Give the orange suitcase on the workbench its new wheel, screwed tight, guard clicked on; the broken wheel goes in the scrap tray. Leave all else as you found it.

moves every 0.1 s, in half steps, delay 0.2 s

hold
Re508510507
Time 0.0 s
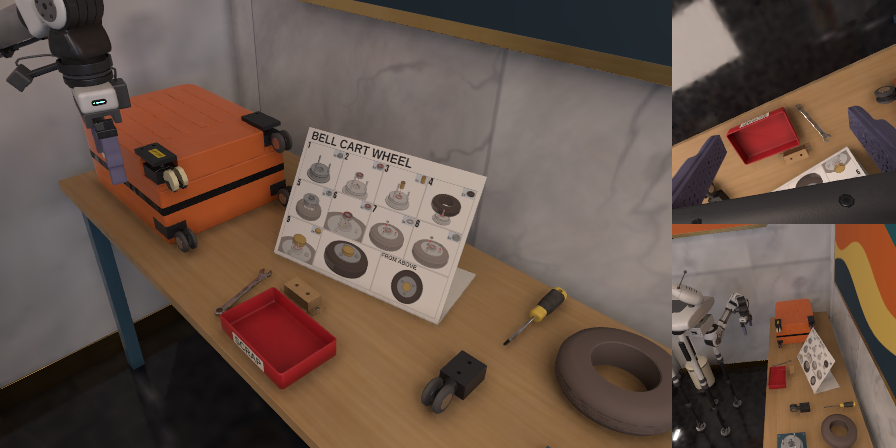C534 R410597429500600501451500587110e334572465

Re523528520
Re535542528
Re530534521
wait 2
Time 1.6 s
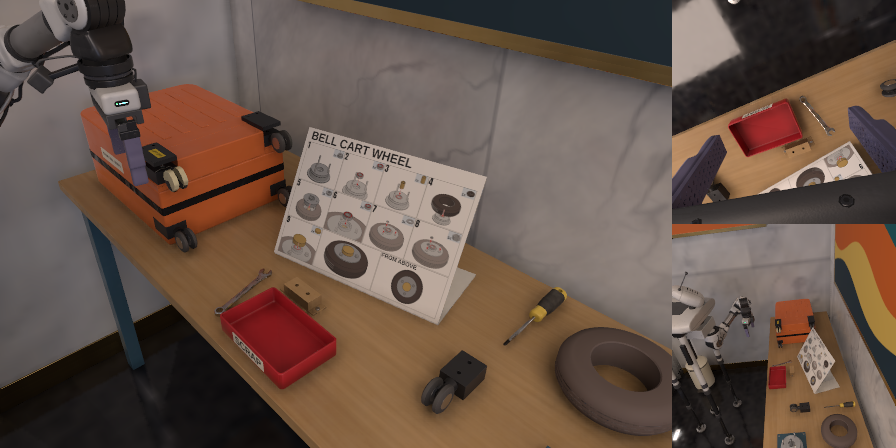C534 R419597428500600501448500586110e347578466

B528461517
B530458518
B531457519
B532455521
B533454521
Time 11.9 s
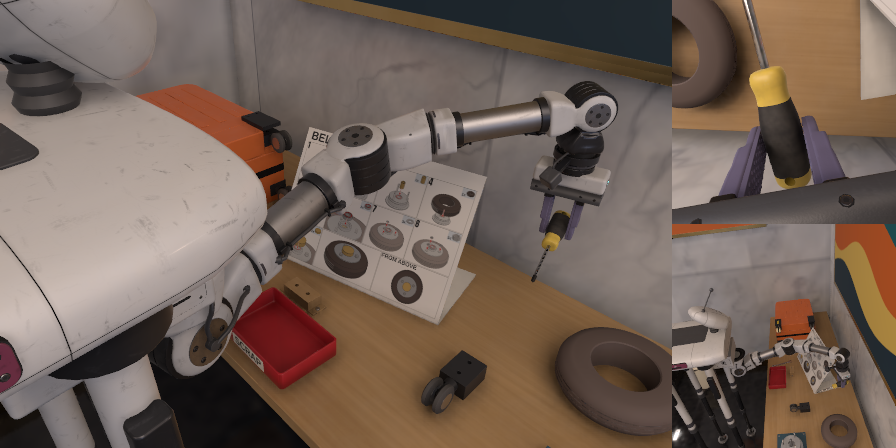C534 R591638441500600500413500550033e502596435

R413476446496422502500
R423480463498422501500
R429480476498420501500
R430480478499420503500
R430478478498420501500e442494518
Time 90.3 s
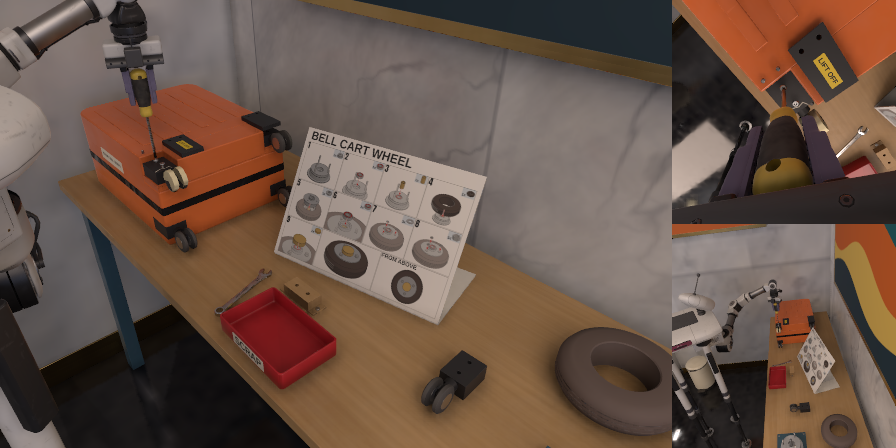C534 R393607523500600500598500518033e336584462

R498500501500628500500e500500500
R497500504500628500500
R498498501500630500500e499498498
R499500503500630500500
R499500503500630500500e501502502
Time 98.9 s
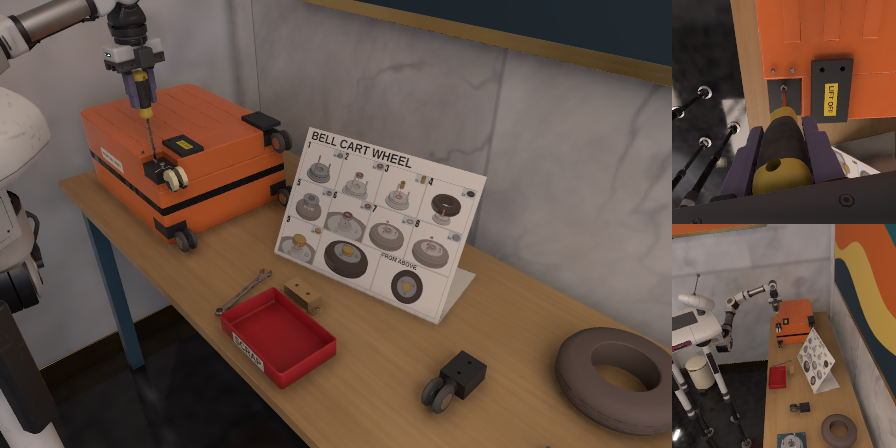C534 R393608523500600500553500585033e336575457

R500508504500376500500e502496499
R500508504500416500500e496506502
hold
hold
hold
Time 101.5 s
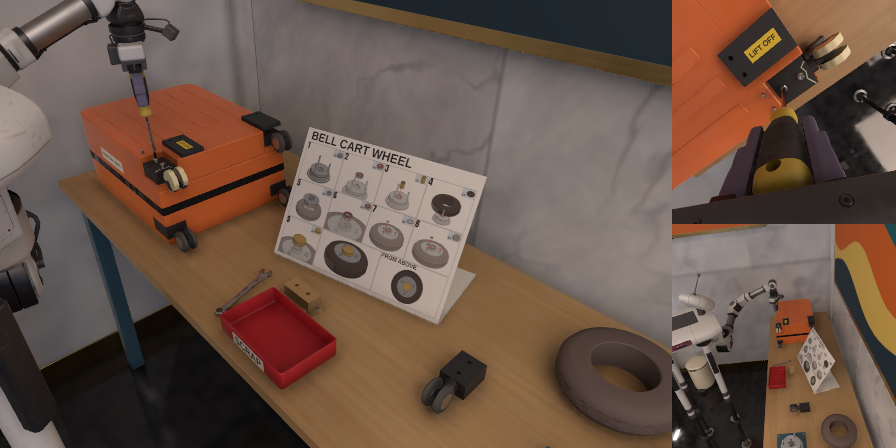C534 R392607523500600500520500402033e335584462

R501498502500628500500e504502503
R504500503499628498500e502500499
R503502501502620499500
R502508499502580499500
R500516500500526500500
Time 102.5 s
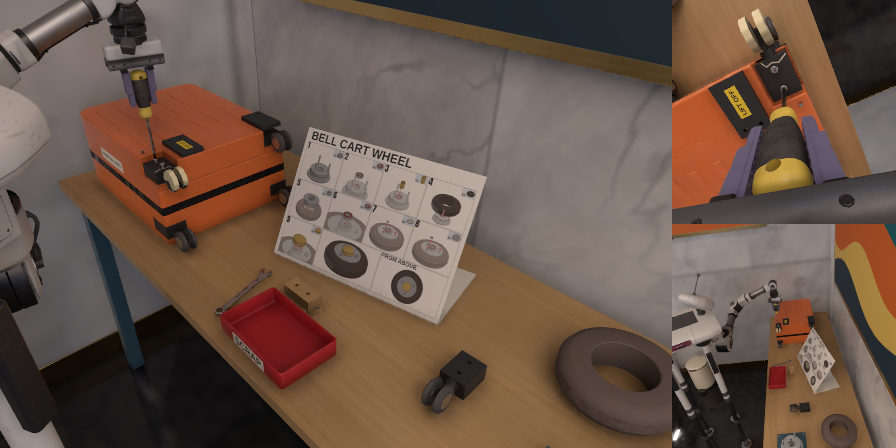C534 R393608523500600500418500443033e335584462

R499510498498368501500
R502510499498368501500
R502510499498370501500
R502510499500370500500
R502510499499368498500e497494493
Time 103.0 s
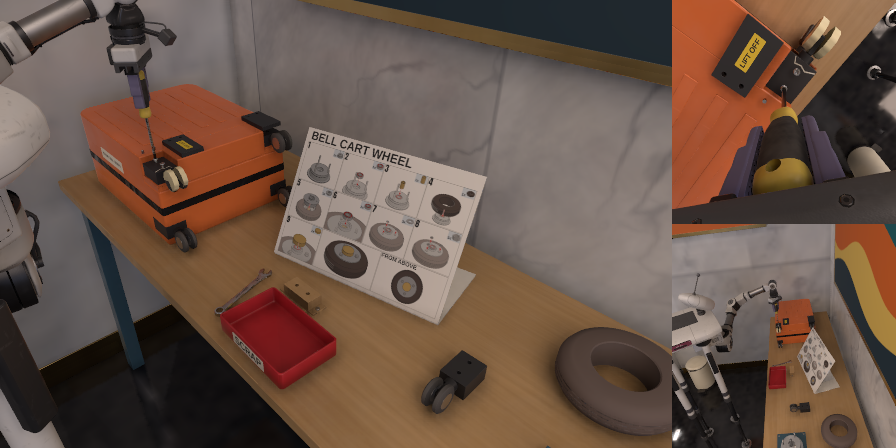C534 R392608523500600500514500401033e335579459

R502510499499368498500e496498495
R503510501499368498500e497508504
R504510500500368500500e498502501
R505510502500368500500e498510505
R504510503500370500500e498502501
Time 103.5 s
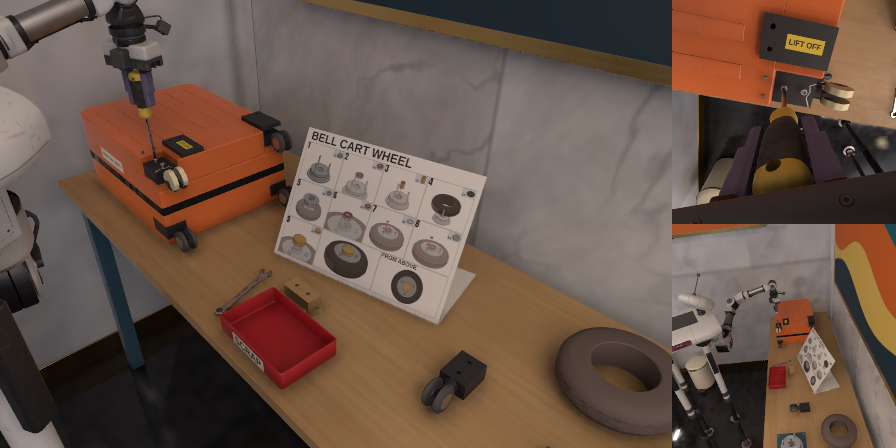C534 R393608522500600500595500469033e335575457

R502510504499370498500e497510504
R502510504499368498500e497502499
R502510504500368500500e499498498
R502510504500368500500e500498500
R502510504500370500500e499506503
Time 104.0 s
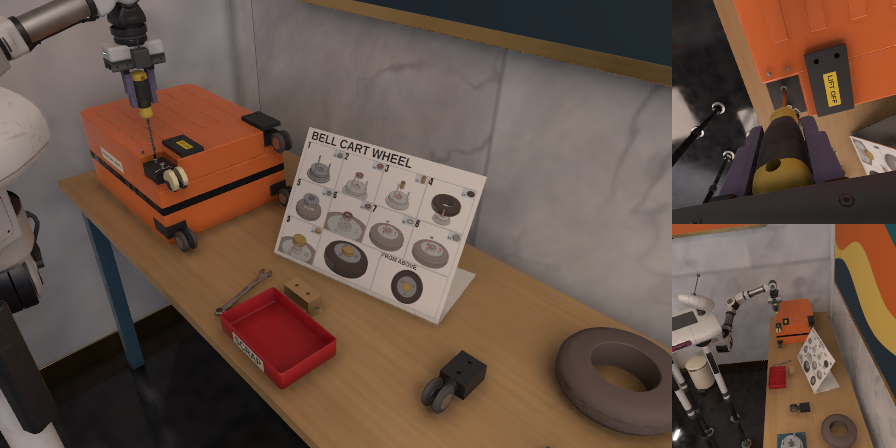C534 R393608522500600500570500571033e336576458

R500510504500370500500e501496497
R500508504500376500500e503484492
R500508504500416500500e500486491
Re500494496
hold
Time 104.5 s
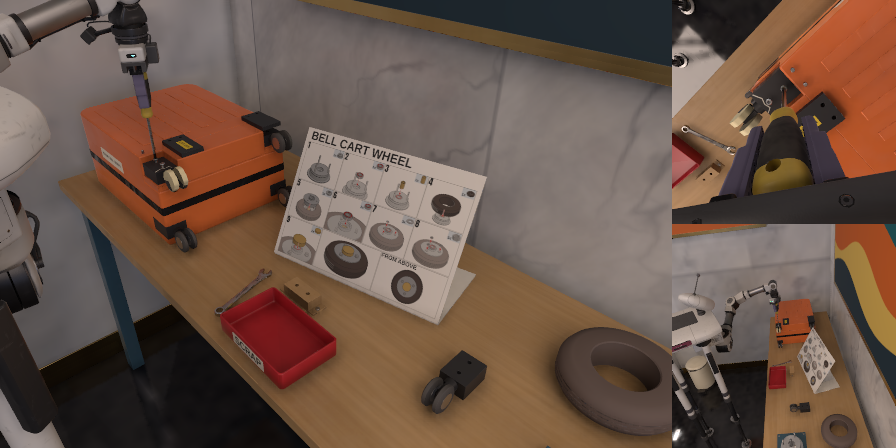C534 R394608523500600500469500595033e337574457

hold
hold
R498496501
R498480501
R500460500
R503448501503502501500
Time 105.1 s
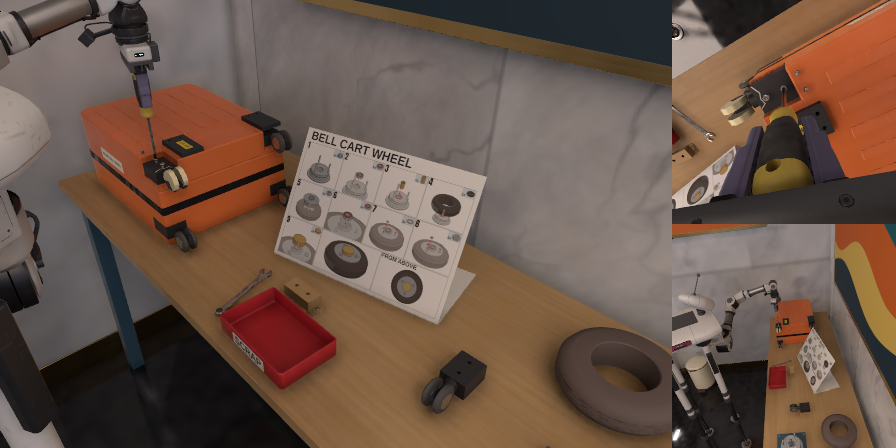C534 R394608523500600500455500589033e337573456

R509458509510524511500
R515478522517548523500e528490509
R526500536526566541500e535498517
R536518549532572553500e540514530
R548532559533572566500e551530542
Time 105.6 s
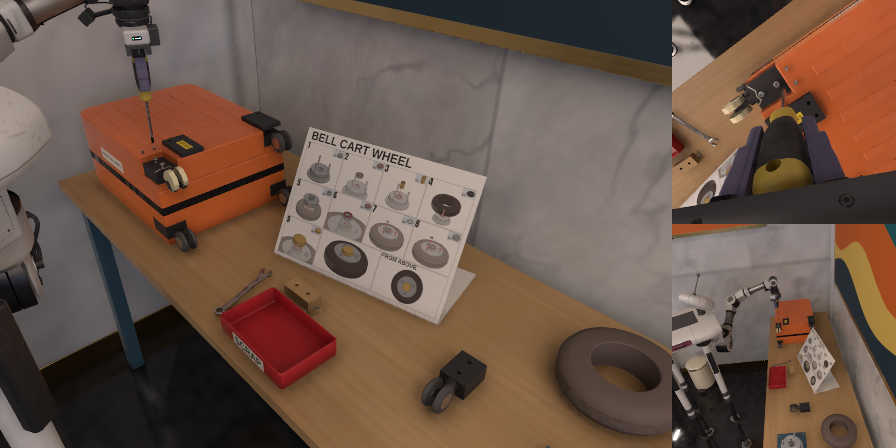C534 R395599525493600507469492595033e342569456

R556540567533568575500e561532544
R561550568530562581500e571532544
R562556566527556585500e580534542
R560566562522548589500
R555574556521540592500
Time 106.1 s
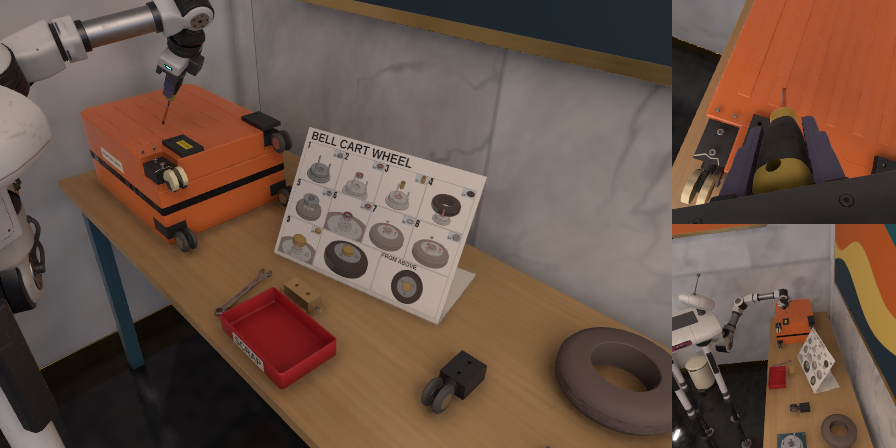C534 R407606540456577546539470587033e356574466

R544582546528524588500
R531584534539512577500
R518572520533506551500
R511554508518504525500
R503538501
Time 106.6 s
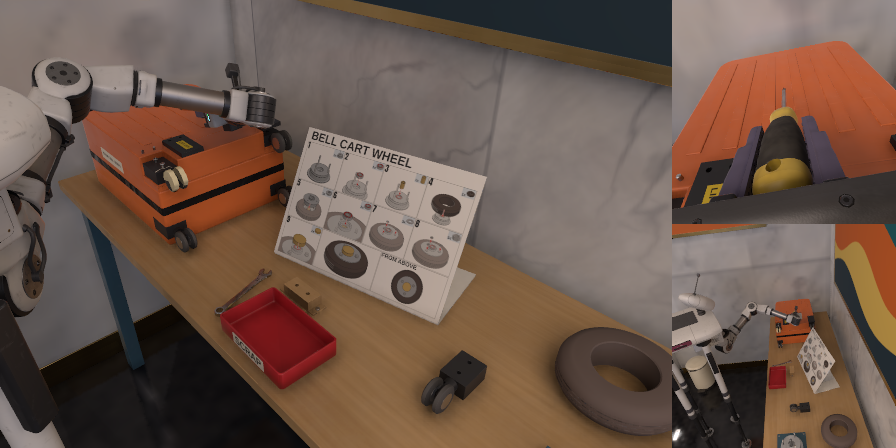C534 R419624552434520573574497567033e379585474

R500534500500500500519
R500524500
R500512500500500500500
hold
hold
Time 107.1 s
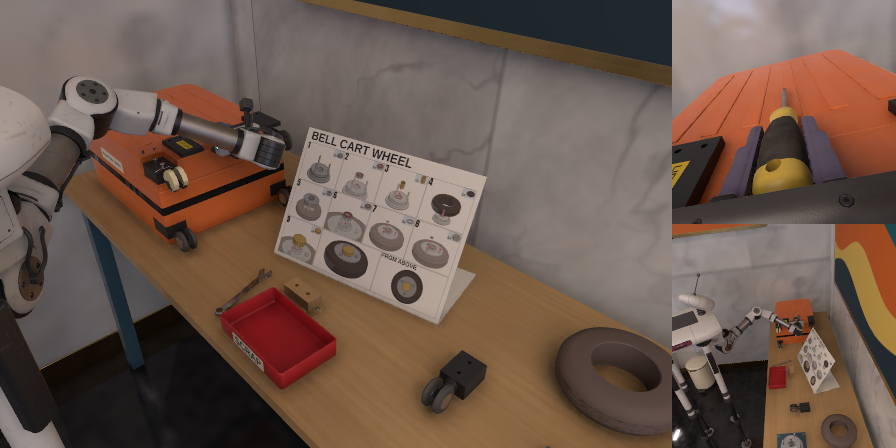C534 R420635553434508575575500566033e384592476

hold
hold
hold
hold
hold
hold
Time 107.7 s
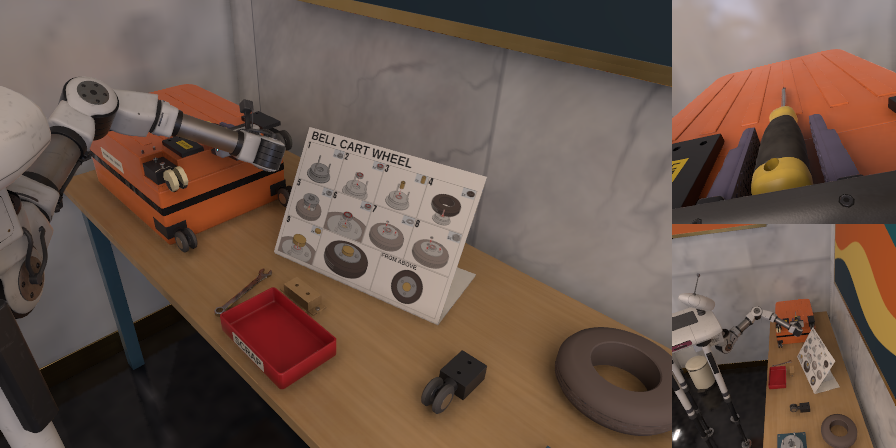C534 R420635553434507575575500566051e384592476

hold
R495458498
R491422495496500495500
R484426490479500479500
R478464486461500463500
R474490483449500453500
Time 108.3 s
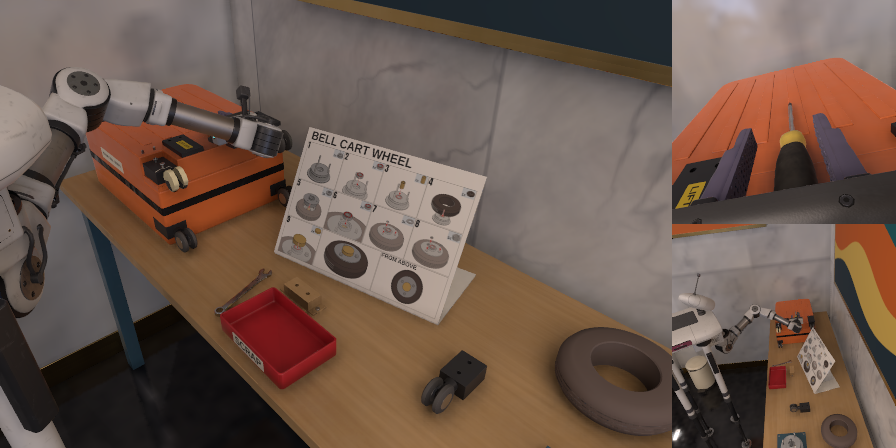C534 R419626553434510575575500566052e382587475

R472494478446500452500
R472498473446500452500
R472502469446500452492
R464512453446500452500
R457520436446500452482
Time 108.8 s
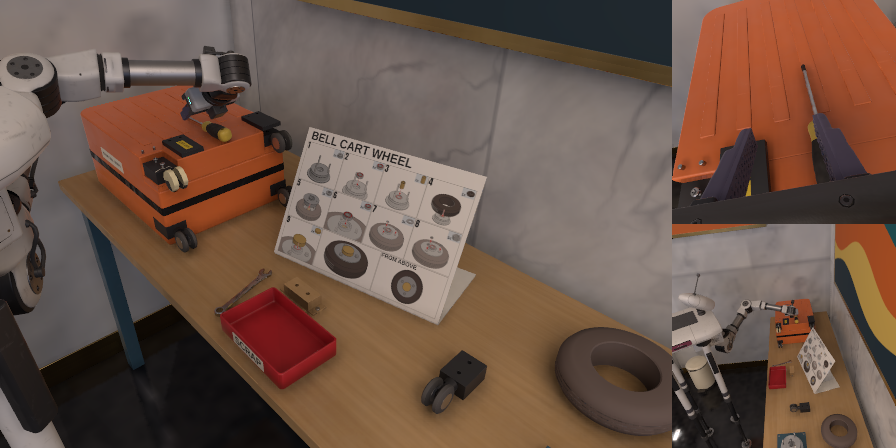C534 R413623547449563558575500566052e364580471

R451530419446500452500
R451538410446500452488
R451540406445500453500
R454536411448500456500
R468522442466500470500
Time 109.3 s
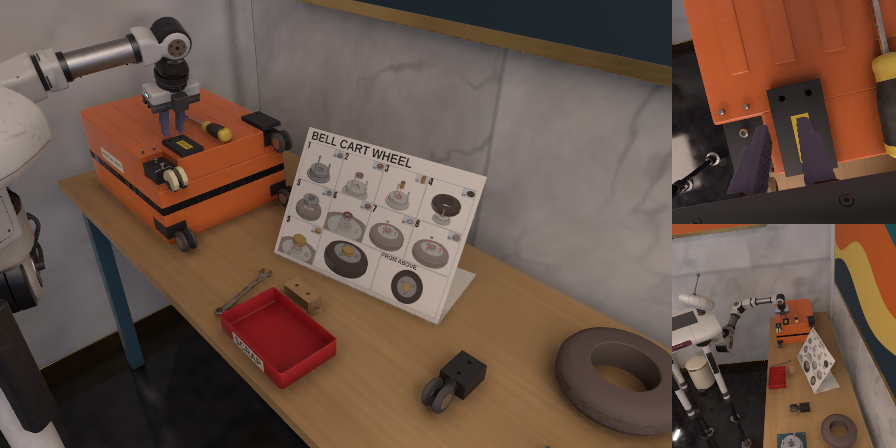C534 R401629529483596520575499566024e341586466

R486510476
R500504496
R502504499498498501500
R500502500
hold
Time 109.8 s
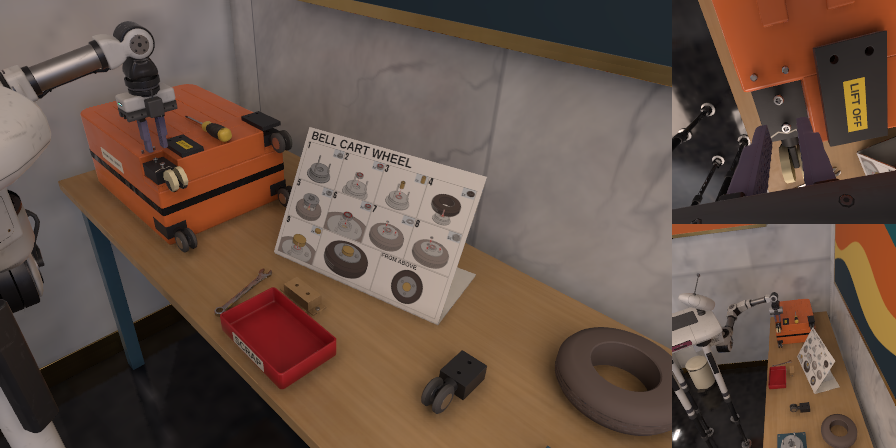C534 R396632520500600501575499566024e328595462

R504514494
R511538486
R514550482
R508542489
R503524496
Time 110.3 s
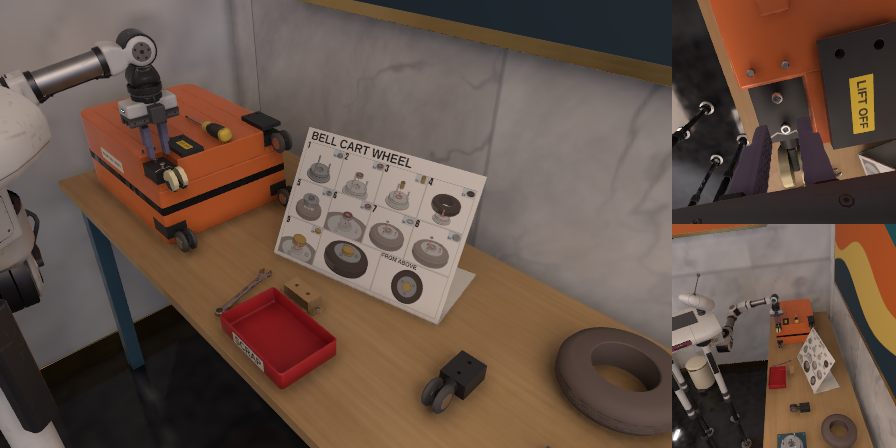C534 R398637518500600500575499566024e328596462

R500510500
hold
hold
R500500500498500501476
hold
hold
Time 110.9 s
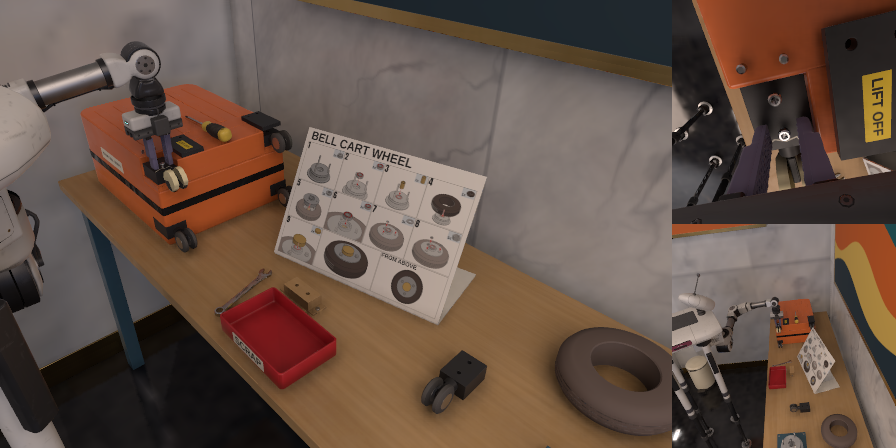C534 R398642517500600500575499566024e327599463

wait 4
R500496500
hold
R500494500
hold
hold
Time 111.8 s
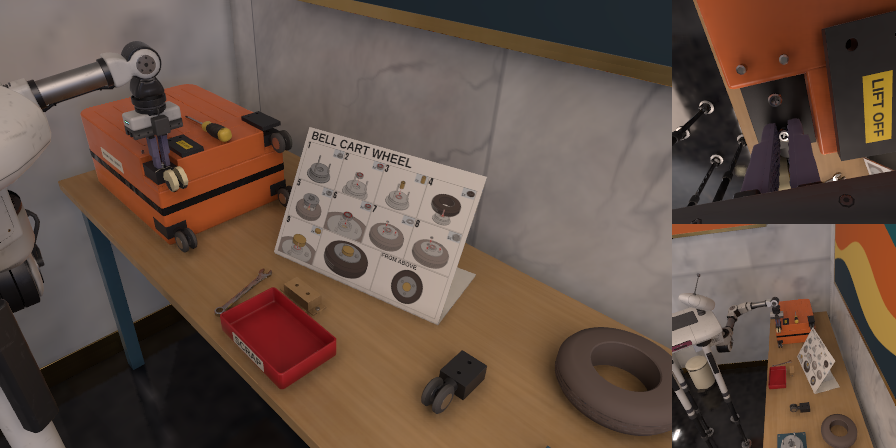C534 R398642517500600500575500566010e327599463

R500502500
R500506500500500500510
R500506500500500500506
hold
hold
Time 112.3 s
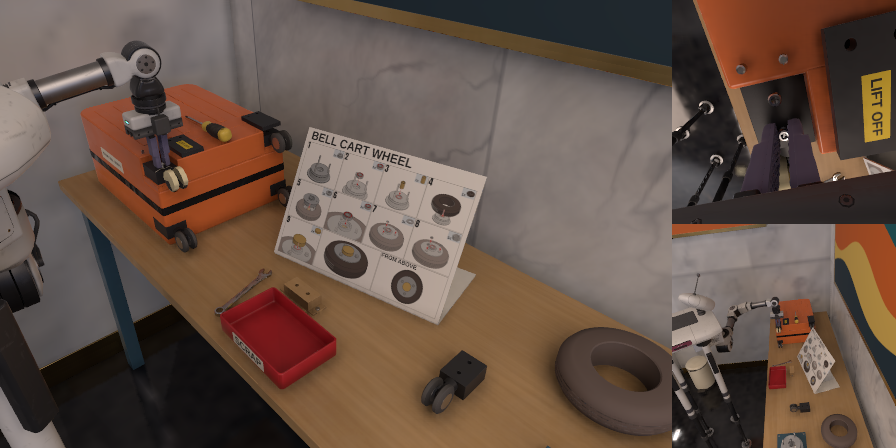C534 R398641517500600500575500566011e327599463

R500498500
R500480500
R500462500500508500500
R500464500502540499500
R502480499502576499500e503484496
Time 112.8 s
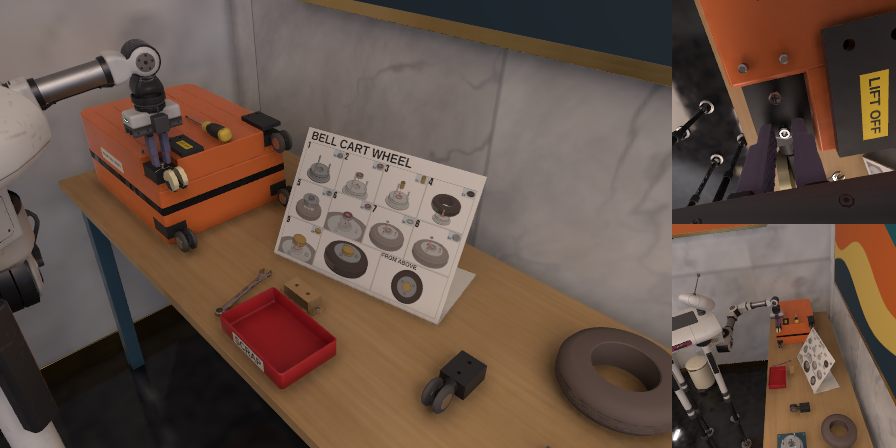C534 R398639517500600500575500566016e327598463

R500496500500600500500e502494499
R500500500500608500500
R500502500500612500500e498506501
R500502500500612500500e501490497
R500500500500608500500
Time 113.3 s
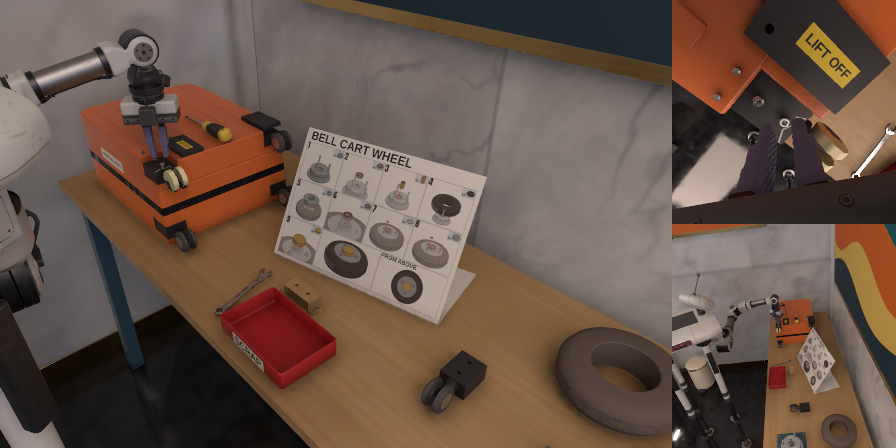C534 R398636517500600500600500501016e328596463

R499506498500598500500
R500524500500564500500
R500540500500528500485
R500532500
R500514500
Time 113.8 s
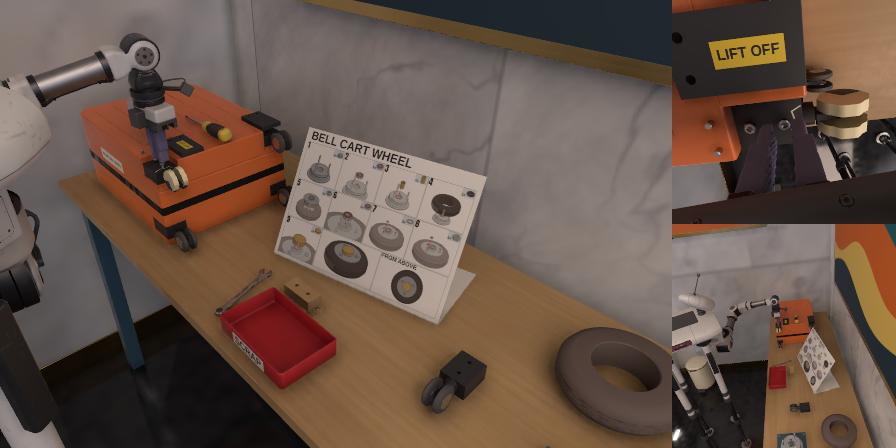C534 R398639517500600500573500432016e328598463

hold
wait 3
R500498500
R498494501
hold
hold
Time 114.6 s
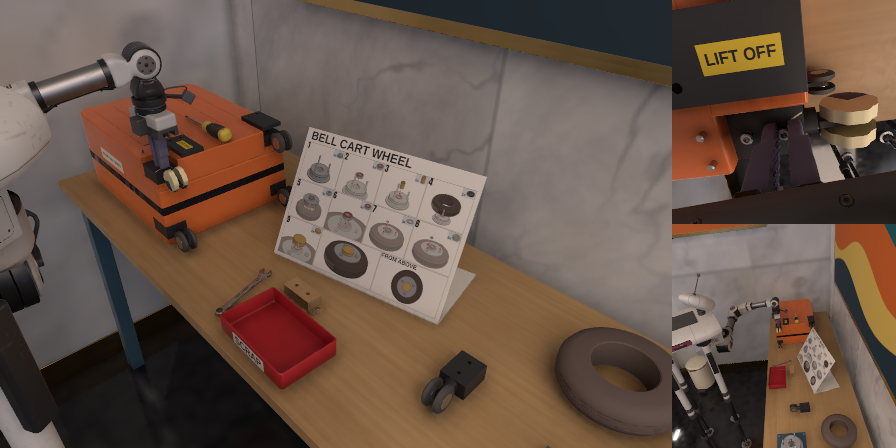C534 R398642517500600500573500431010e327600463

hold
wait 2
R500500500500452500500
R500500500500402500500
R500500500500374500500
R500500500500382500500
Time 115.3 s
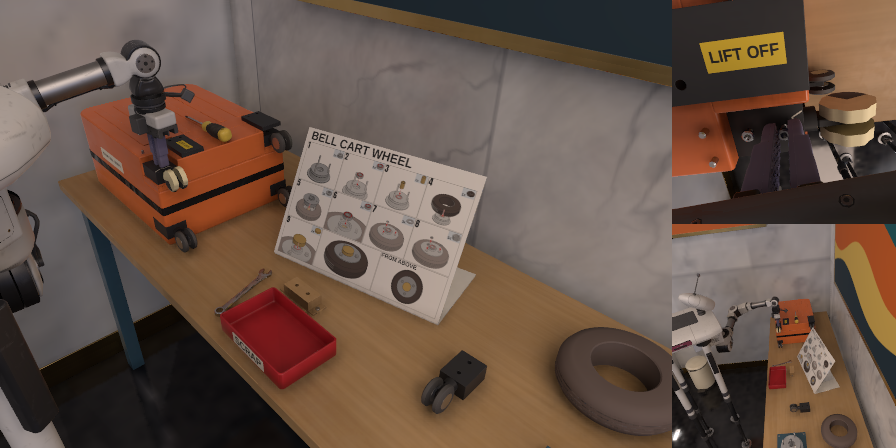C534 R398641517500600500579500439010e327599463

R500500500500422500500
hold
R500500500500494500500
hold
hold
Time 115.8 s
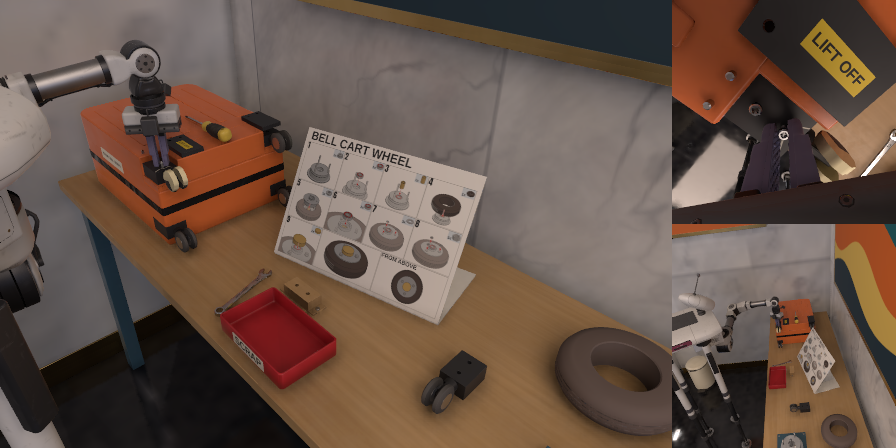C534 R398641517500600500599500512010e327594461

R500492500
R500488500500494500500
R500486500500466500500
R500492500500434500500
R500494500500416500500e503486496
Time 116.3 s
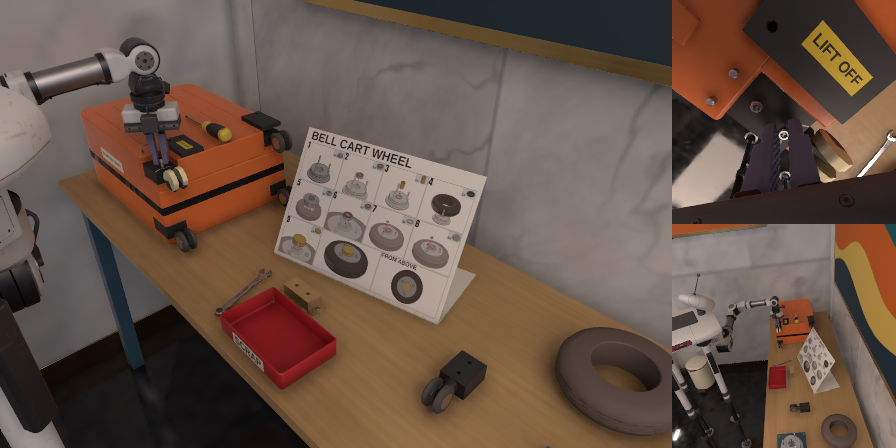C534 R398639517500600500599500515010e327593461

R500496500498420501500
R500498500498448501500
hold
hold
R500500500500500500500
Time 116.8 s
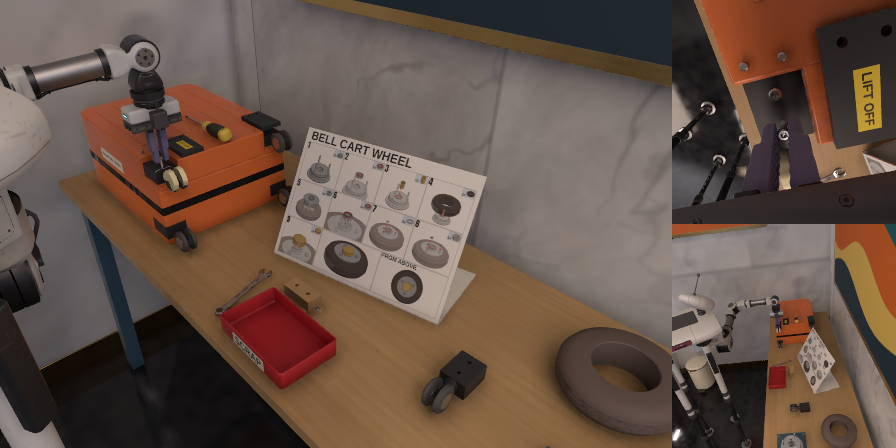C534 R398638517500600500575500566010e328590460

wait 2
R500456500
R504416498
R520404486
R540430472
R569464454
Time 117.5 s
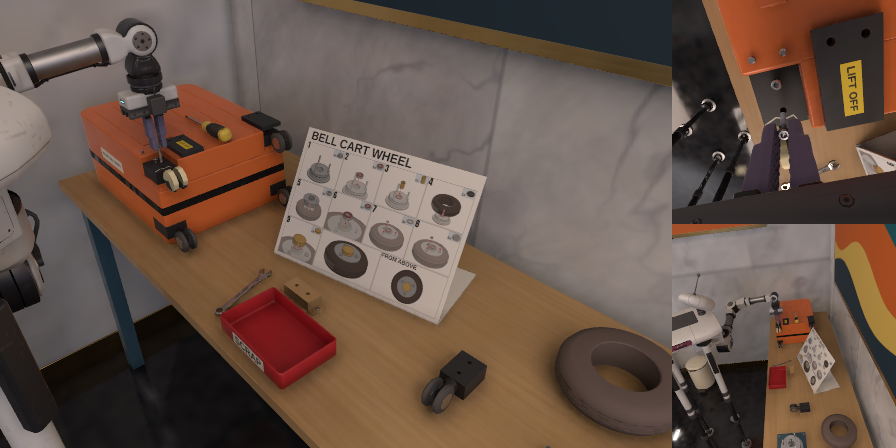C534 R399628517500600500575500566010e329586459

R591494439
R603516432e539514530
R601528432e541526536
R595542435e543526535
R592554437
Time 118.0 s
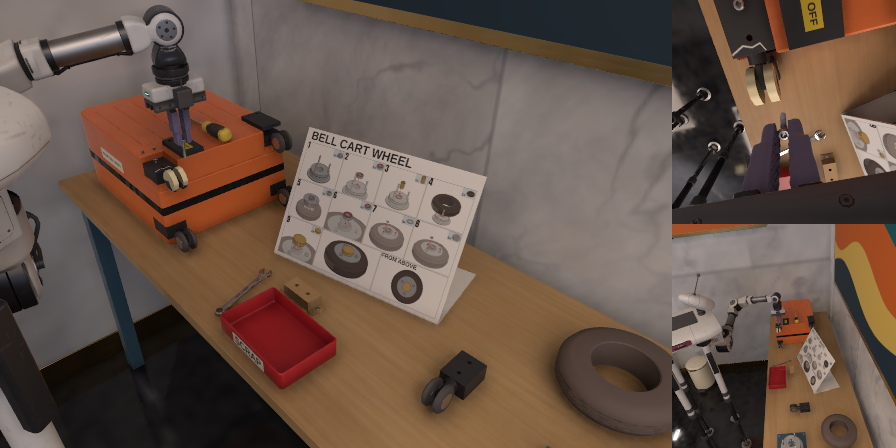C534 R418623503500600500575500566010e338580462

R590562438
R589564440e558518530
R591562439e567544539
R591562439e571548537
R590564438e578536529
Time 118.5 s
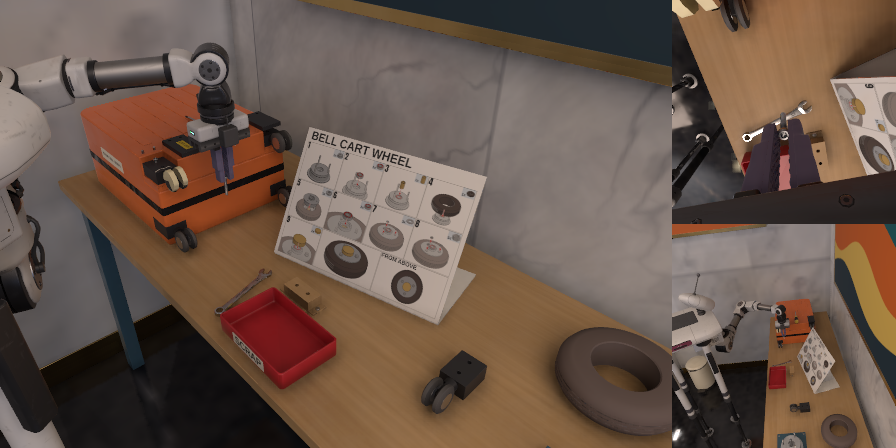C534 R441637488500600500575500566010e350585470

R589562440e583520521
R591562439e587520516
R589564440e592522512
R580566445e584528509
R567568451
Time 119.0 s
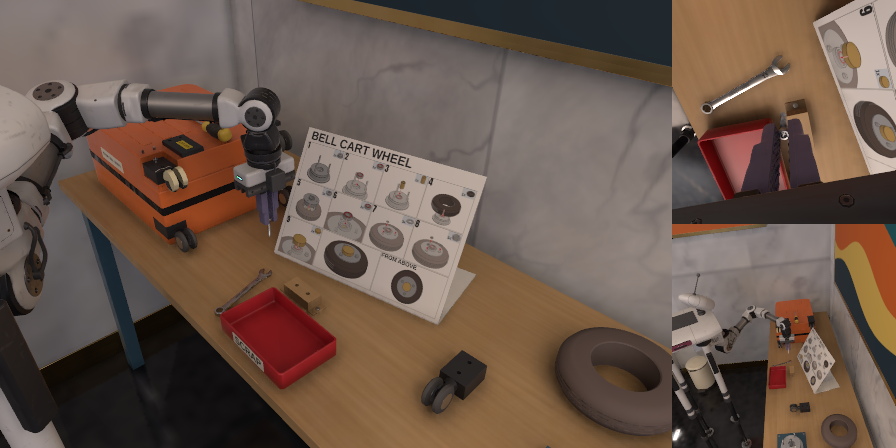C534 R464653472500600500575500566010e371594477

R547572464
R526572476e536518501
R511548490
R503518496
hold
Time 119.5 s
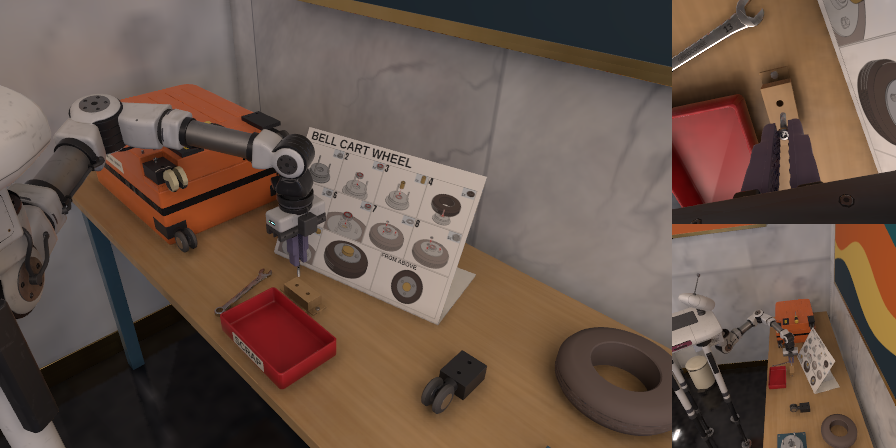C534 R476671462500600500575500566010e387600478

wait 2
R498502501
R496506502
R493510503
R494510505
R495512504
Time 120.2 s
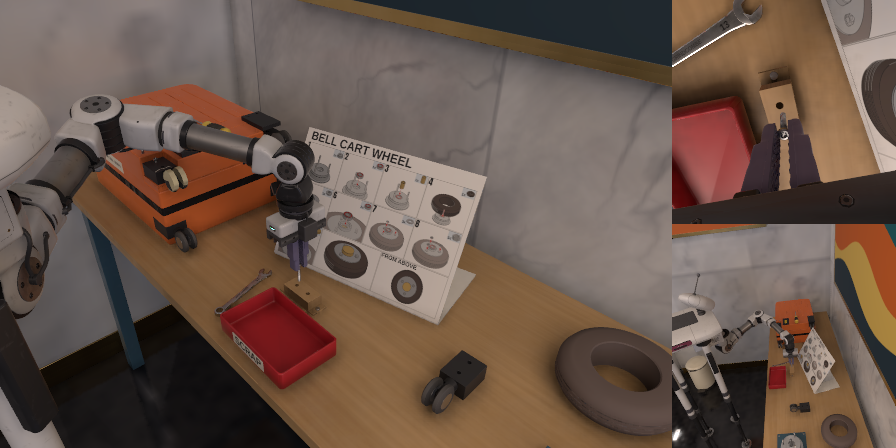C534 R476672462500600500575500566010e387601478

R496512502
R496512502
R498512501
R498512501
R500512500
